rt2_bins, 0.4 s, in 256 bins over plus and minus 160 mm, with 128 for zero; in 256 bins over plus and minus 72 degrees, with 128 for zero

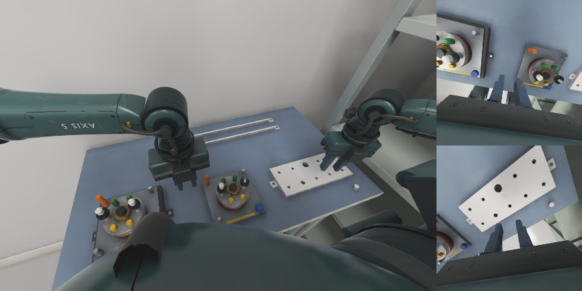R 280 -433 111, 0 1 -100, -35 -93 -1, 29. L 329 -19 161, 1 -1 -100, -1 -100 1, 22. Base. Camera 104 -25 529, 64 -21 -74, -32 -95 0

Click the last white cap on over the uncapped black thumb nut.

0 103 71 96 128 128 128 189 128 162 134 128 128 128 205 128 128 128
